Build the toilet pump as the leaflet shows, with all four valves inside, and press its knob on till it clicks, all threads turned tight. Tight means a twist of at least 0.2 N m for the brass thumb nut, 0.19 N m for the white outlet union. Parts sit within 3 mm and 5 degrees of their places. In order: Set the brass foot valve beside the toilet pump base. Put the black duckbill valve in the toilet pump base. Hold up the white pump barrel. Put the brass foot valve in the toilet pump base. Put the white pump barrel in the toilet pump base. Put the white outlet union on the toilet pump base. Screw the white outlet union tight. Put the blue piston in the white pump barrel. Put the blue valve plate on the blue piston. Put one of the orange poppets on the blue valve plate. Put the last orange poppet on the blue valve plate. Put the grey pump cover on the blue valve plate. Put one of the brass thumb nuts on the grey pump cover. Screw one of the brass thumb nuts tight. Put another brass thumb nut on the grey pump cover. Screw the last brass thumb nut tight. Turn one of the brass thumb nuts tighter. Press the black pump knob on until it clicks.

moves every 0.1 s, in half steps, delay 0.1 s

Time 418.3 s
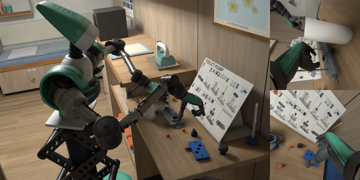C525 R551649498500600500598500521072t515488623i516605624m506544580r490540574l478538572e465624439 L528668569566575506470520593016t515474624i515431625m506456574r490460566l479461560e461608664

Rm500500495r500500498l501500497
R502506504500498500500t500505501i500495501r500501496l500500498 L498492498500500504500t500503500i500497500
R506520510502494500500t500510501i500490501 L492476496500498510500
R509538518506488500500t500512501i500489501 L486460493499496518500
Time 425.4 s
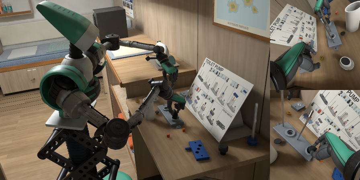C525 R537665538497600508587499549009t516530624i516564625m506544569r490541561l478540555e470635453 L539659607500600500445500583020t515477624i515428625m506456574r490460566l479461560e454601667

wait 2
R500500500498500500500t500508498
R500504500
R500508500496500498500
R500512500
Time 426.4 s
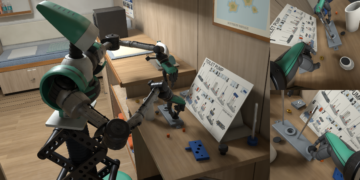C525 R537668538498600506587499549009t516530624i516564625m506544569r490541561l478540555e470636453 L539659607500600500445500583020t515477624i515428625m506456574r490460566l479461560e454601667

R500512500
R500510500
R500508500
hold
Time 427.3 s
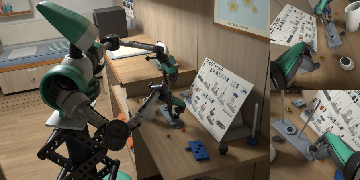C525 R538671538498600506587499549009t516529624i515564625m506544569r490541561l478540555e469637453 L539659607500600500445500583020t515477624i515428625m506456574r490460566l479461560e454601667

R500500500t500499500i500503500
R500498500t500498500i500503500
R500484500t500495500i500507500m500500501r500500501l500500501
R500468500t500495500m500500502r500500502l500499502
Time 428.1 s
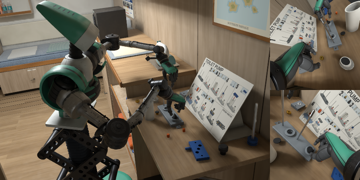C525 R538664538498600506587499549019t515523625i516571625m506543572r490540564l479539558e471635453 L539659607500600500445500583020t515477624i515428625m506456574r490460566l479461560e454601667

R500496500l500500501
Rl500500501
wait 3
Rt500498500i500501501m500500501
Rt499491501i501510502m499501510
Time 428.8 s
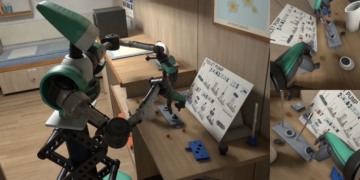C525 R538664538498600506587499549020t515523625i516572625m506544574r490540566l479539559e471635453 L539659607500600500445500583020t515477624i515428625m506456574r490460566l479461560e454601667

Rt499479501i501521501m498513533
Rt500471499i504525499m497541547
Rt500474498i505521498m499554540
Ri506514498m502549518
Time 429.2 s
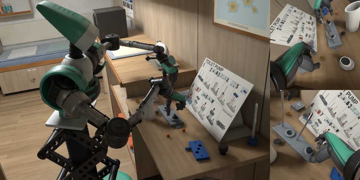C525 R538664538498600506587499549066t515499625i518595626m504566617r490540566l479539559e471635453 L539659607500600500445500583020t515477624i515428625m506456574r490460566l479461560e454601667

Rt500493498i505508498m503527502
Rm502512498
hold
Rm500502500
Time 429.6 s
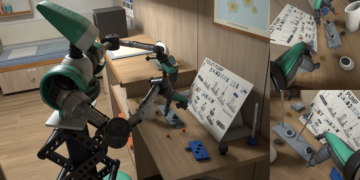C525 R538664538498600506587499549096t515488623i524602625m506606625r490540566l479539559e471635453 L539659607500600500445500583020t515477624i515428625m506456574r490460566l479461560e454601667

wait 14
R490490500500492500500t500511502i500496500m500494500
R476478499500484500500t500516502i500491500m500488500
R454458500500476500500t500509501i500491499m500488500
R436446505500470500500t500505500m500489500e495476474
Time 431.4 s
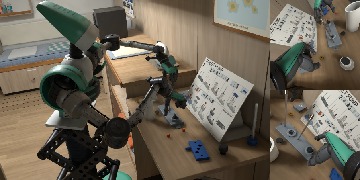C525 R535661538498600506583499555082t515499625i523595627m506598625r490540566l479539559e470633451 L539659607500600500445500583020t515477624i515428625m506456574r490460566l479461560e454601667

R423440515500464500500t500503500i500500499m500495500
R421444523500462502500t500502500i500499500m500499500
R425452529500460502500t500507500i500496500m500498500r500500499l500500499
R433458535500460502500t500501500i500498500m500499500r500500501l500500501
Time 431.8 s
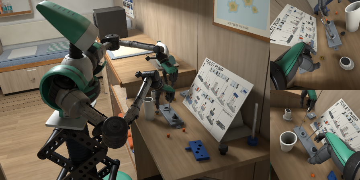C525 R520650541497600505568499574074t515503624i523592625m506591625r490540566l479539559e470629448 L538659607500600500445500583020t515477624i515428625m506456574r490460566l479461560e454601667

R440470540500460500500t500505500i500498500m500497500r499500500l501500500
R450480544500460500500t500498500i500501500m500499500r500500501l500500501
R458494544500460502500
R468502541500460502500m500501500
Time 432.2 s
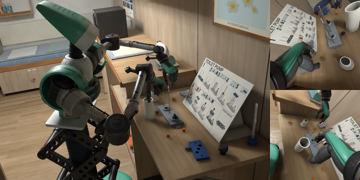C525 R509645548496600504548499588068t515506624i523589625m506589625r490540566l479539560e473629451 L539659607500600500445500583020t515477624i515428625m506456574r490460566l479461560e454601667

R479512533500464500500
R487518528500470500500
R493518518500478500500
R498512510500486500500
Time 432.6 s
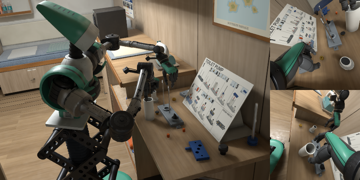C525 R504647555495600502525499597071t515504624i524590625m506590625r490540566l478539560e476630457 L539659607500600500445500583020t515477624i515428625m506456574r490460566l479461560e454601667

R500506504
R500502500500498500500
hold
hold
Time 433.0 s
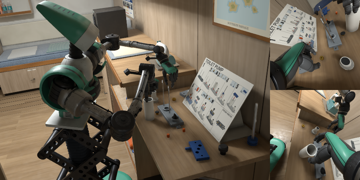C525 R504649556495600501518500598071t515504624i524590625m506590625r490540566l478539560e476631458 L539659607500600500445500583020t515477624i515428625m506456574r490460566l479461560e454601667

R500500500
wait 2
R500512500502500500500t500505500i500493500m500494500
R502524500t500511500i500488500m500489500
R502530500t500512500i500487500m500488500
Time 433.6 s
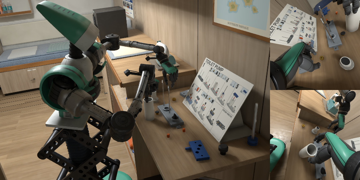C525 R504651556495600502518499598061t515508625i524584625m506585625r490540566l478539560e475632458 L539659607500600500445500583020t515477624i515428625m506456574r490460566l479461560e454601667

R500526500t500511500i500488500m500488500
R500516500t500510500i500494500m500490500
Rt500497500i500501500m500499500
Rt501506499i499497499m500498499r500500499l501500499
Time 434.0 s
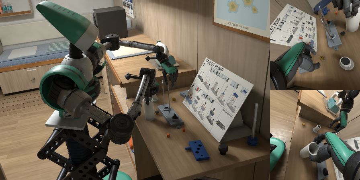C525 R505654556495600502518499598047t515514625i524577625m506576626r490540566l478539560e474633457 L538659607500600500445500583020t515477624i515428625m506456574r490460566l479461560e454601667

Rt501514498i499493499m500495498r500500497l501500497
Rt501521497i499490499m500492498
Ri499490499r500500497l501500497
Rt501521496i499488498m500490498r500500497l501500497
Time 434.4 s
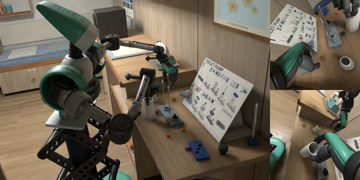C525 R505654556495600502518499598046t515515625i524577625m506576625r490540563l479539557e474633457 L539659607500600500445500583020t515477624i515428625m506456574r490460566l479461560e454601667

Rr500500497
Rr500500497l500500498
Rr500500497l500500498
hold
Rr499501498l500501498
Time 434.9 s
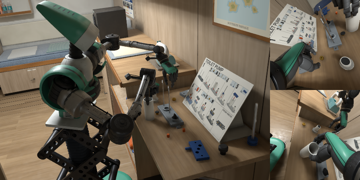C525 R505654556495600502518499598046t515515624i524576625m506575625r491540559l479539553e474633457 L539659607500600500445500583020t515477624i515428625m506456574r490460566l479461560e454601667

hold
hold
R500484500r500501499l500501499 L486488491502502496500t500501500i500499500
R500470494 L473472483504504492500
R505462472500504500500 L463444473506508490500
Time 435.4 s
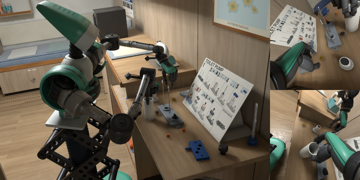C525 R505652556495600502518499598046t515515624i524576625m506575625r490541557l479541552e475632457 L536657605502600501446500584021t515478624i516427625m506456574r490460566l479461560e452600668

R510470444500508500500r500501499l500501499 L459424466508508488500
R517480415500512500500 L458410458508510488500
R520492397500514500500 L458406450511510486500
R522496389500514500500t502521496r500501499 L460412438511512482500
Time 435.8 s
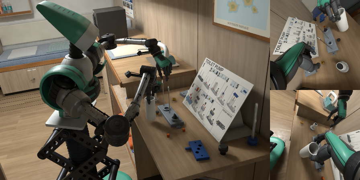C525 R508648541496600503526498597046t515515624i524576625m506575625r490542556l478542551e469630447 L529640598512599507451500587022t515478624i516427625m506456574r490460566l479461560e448599669

R524496389500514500500e443480428 L461428424511514478500
R524492389498516500500 L461466412513516476500
R524488389498520500500 L466508405513516474500e541480486
R524486391498522502500 L473554413511514476500e543490484
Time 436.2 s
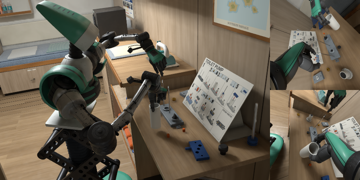C525 R512647522497600503535498594046t515515624i524576625m506575625r490542556l478542551e460627436 L523631584527596513459499591022t515478624i516427625m506456574r490460566l479461560e451597668

R524482391500524500500 L479582429509514476500e539502481
R522486391500524500500 L482604449507512480500e535518483
R524484391498524500500 L486608459505510482500
R520490401498518502500 L487614469505510484500
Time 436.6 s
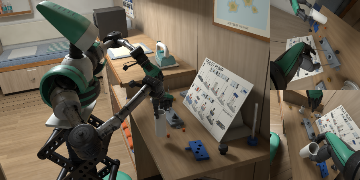C525 R517644499497600504550498587046t515515624i524576625m506575625r490542556l478542551e448622426 L519647570542590515467499594022t515478624i516427625m506456574r490460566l479461560e460596664

R517492413498514500500 L487612475505510484500
R514492437500508500500 L485606485505508486500
R510494458500506500500 L484592491503508486500
R505496478 L484564497502506488500
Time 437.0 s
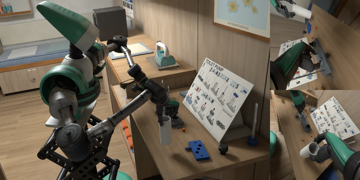C525 R521642483497600504557498582046t515515624i524576625m506575625r490542556l478542551e440618421 L516671565553584515474499596022t515478624i516427625m506456574r490460566l479461560e466605661

R502498490 L484532499502506490500
L488510500
L494504500
L498502500500500498500
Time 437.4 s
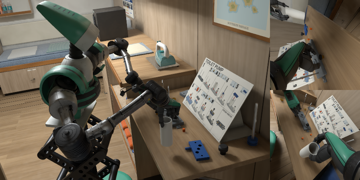C525 R521642481497600504558498582046t515515624i524576625m506575625r490542556l478542551e439618421 L514675565557581514476500597022t515478624i516427625m506456574r490460566l479461560e466608661

hold
hold
R498498500
hold
hold
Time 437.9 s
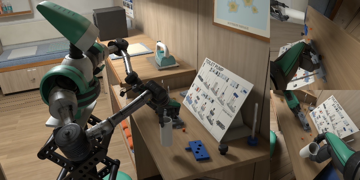C525 R521642481497600504558498582046t515515624i524576625m506575625r490542556l478542551e439618421 L514675565557581514476500597022t515478624i516427625m506456574r490460566l479461560e466608661

hold
L500512498t500498500i500501500
L498526496500502502500t500493499i500505499m500500499r500499499l500500499
L498532496t500498500i499500500m500500501r500499500l501500500e510506492
L498526498t500502500
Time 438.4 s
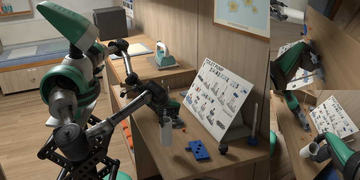C525 R521642481497600504558498582046t515515624i524576625m506575625r490542556l478542551e439618421 L514678564557581514477499597017t515475624i516429625m506456573r490460566l479461559e467610660

L498516500r500500501
hold
L500500500t500501500i500501500
hold
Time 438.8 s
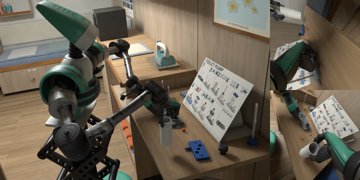C525 R521642481497600504558498582046t515515624i524576625m506575625r490542556l478542551e439618421 L514681564557581514477500597021t515478624i515427625m506456575r490460566l479461560e468610659

hold
R500498500
Lt500498500i500502500
Lt500496500i500504500
Lt500496500
Lt500496500i500504500
Lt500496500i500504500
Li500504500
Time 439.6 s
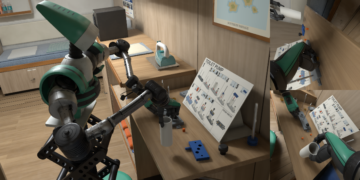C525 R521642481497600504558498582046t515515624i524576625m506575625r490542556l478542551e439618421 L514681564557581514477500597015t515474624i515431626m506456575r490460566l479461560e468610659

Lt500497500i500504500
Lt500497500i500504500
Lt500497500i500504500
Lt500497500i500505500
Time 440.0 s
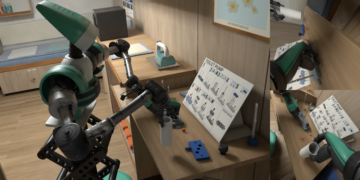C525 R521642481497600504558498582046t515515624i524576625m506575625r490542556l478542551e439618421 L514681564557581514477500597009t515470624i516435626m506456575r490460566l479461560e468610659

Lt499499500i500505500
Lt500497499i500504499m500500499r500500499
Lt500493498i501507497m500500497r500500497l500500498
Li501506498l500500497
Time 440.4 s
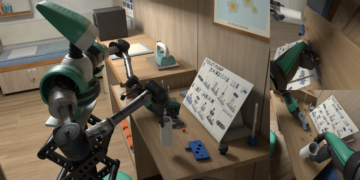C525 R521642481497600504558498582046t515515624i524576625m506575625r490542556l478542551e439618421 L514681564557581514477500597005t515468624i516440626m506456574r490460566l479461560e468610659

Lm500500497r500500497
Lm500500497r500500497l500500497
Lm500500497
Lm500500497r500500497l500500498
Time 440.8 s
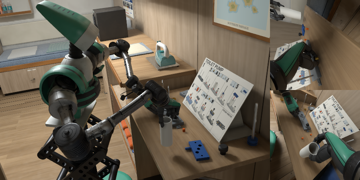C525 R521642481497600504558498582046t515515624i524576625m506575625r490542556l478542551e439618421 L514681564557581514477500597004t515467624i516441625m506456570r490460562l479461556e468610659

hold
Lt501494499m500500497r500499498l500499498
L500492500
Rt503521496i498488498m500490497 L500478500
L500470498500496502500m500500498r499499499l500499499
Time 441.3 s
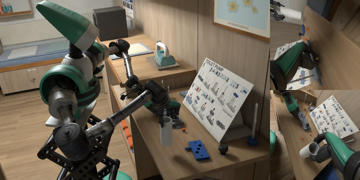C525 R521642481497600504558498582046t515515624i524576625m506575625r490542556l478542551e439618421 L514680564557581514477500597004t515467624i516441625m506456567r491459559l479460553e468610659

L500476496498490508500
L500486488495484514500
L501490482493478520500
L501492476491474522500
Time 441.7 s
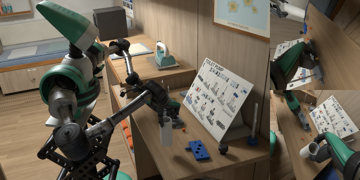C525 R521642481497600504558498582046t516515624i524576625m506575625r490542556l478542551e439618421 L514676563550585516470500595004t515467624i516441625m506456565r490458558l478459553e469608659

L501494472491472524500
L499496472489472524500
L497494472487472524500e531496473
Rt500521496 L497494474485472523500
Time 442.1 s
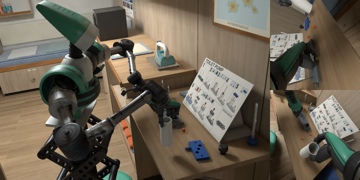C525 R521642481497600504558498582046t516515624i524576625m506575625r490542556l478542551e439618421 L513676558532593518452500588004t515467624i516441625m506456565r490458558l478459553e476609653

L497496474485472523500
L497498476483470521500
L497496476481472519500
L497498478481472519500
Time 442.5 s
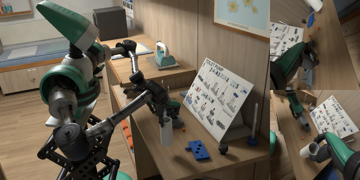C525 R521642481497600504558498582046t515515624i524576625m506575625r490542556l478542551e439618421 L512675551512599510433500575004t515467624i516441625m506456565r490458558l478459553e480610648

L497498478479472519500
L495500478479472517500
L495500480477472515500
L495504480477472515500
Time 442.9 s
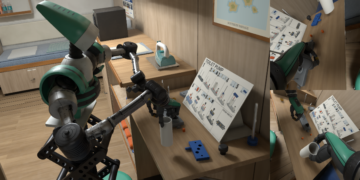C525 R521642481497600504558498582046t515515624i524576625m506575625r490542556l478542551e439618421 L510675547500600499422501562004t515467624i516441625m506456565r490458558l478459553e481612647

L495504482477472515500
L495506482475472513500
L493506484476472511500e492520502
L495506486476474511500e492516502
